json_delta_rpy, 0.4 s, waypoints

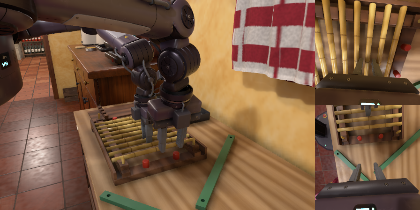R 528 -260 143, -3 20 -98, 99 17 1, 37. L 510 -41 51, 0 0 -100, 18 -98 0, 25. Base. Camera 385 -742 430, 21 91 -35, 97 -24 -3

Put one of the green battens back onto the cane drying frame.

{"right": {"position": {"x": 69.5, "y": 28.0, "z": -5.3}, "rotation": {"roll": 0.2, "pitch": -0.3, "yaw": -20.2}}, "left": {"position": {"x": -5.3, "y": 25.5, "z": 63.6}, "rotation": {"roll": -0.8, "pitch": 0.0, "yaw": 6.3}, "grip": 0.33}}
